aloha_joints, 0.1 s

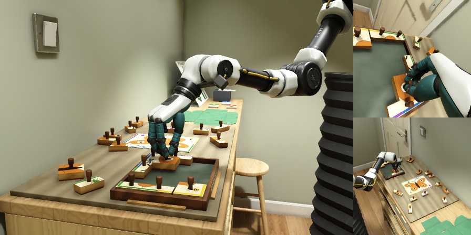R joints 37 -8 64 -4 -62 -3, 650 -144 61, 3 2 -100, 99 12 4, 3, tips 15 36 124, 24 54 126, 6 54 125, -10 43 56, -22 42 51. Torso joints 436. Base. Camera 945 492 277, -44 -88 -19, -89 45 1
[0.654, -0.143, 1.114, -0.065, -1.088, -0.055, 0.03, 0.015, 0.036, 0.124, 0.024, 0.054, 0.126, 0.006, 0.054, 0.125, -0.010, 0.043, 0.056, -0.022, 0.042, 0.051, 0.436, 0.000, 0.000, 0.000]

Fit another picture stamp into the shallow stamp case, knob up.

[0.657, -0.140, 1.095, -0.062, -1.072, -0.055, 0.00, 0.017, 0.046, 0.121, 0.023, 0.047, 0.123, 0.006, 0.049, 0.122, -0.010, 0.042, 0.056, -0.021, 0.041, 0.052, 0.436, 0.000, 0.000, 0.000]
